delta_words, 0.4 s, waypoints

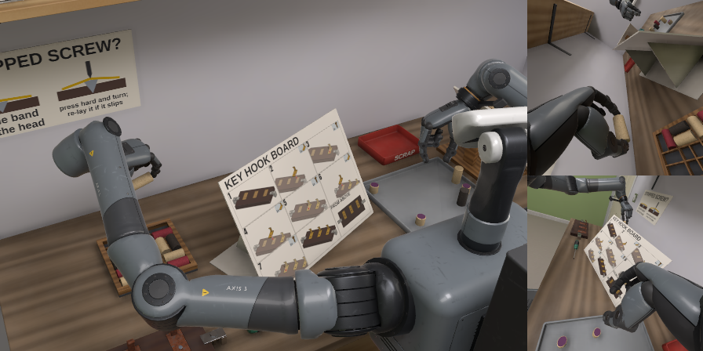R 414 804 1166, -3 97 -25, -100 -1 5, 19, tips 17 21 123, 26 71 125, 6 43 74, -13 40 66. L -265 808 1079, -4 91 42, -74 26 -62, 28, tips 17 -15 123, 26 -74 125, 6 -45 64, -13 -42 57. Base. Camera 1793, 1 60 80, 100 -1 0

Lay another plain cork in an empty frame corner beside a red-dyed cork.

R right 131 down 96 near 24 tipaway 14 ccw 20 tipleft 1 open 1t500500500i500501500m500500499r500500500 L left 70 down 114 near 18 tipaway 1 cw 2 tipleft 13 close 15t502488499i499511498m500500500r500501500 B500500500
